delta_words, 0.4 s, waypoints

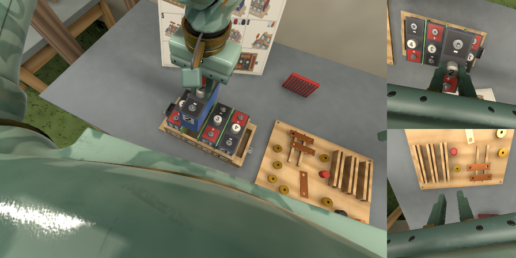R 450 325 113, 0 100 0, -95 0 31, 22. L 18 290 216, 0 100 0, -89 0 46, 23. Base. Head 19 68. Camera 497, 0 92 38, 100 0 0

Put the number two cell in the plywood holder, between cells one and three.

R right 0 tipaway 0 L down 52 away 1 tipnear 1 ccw 1 close 23 B500500500
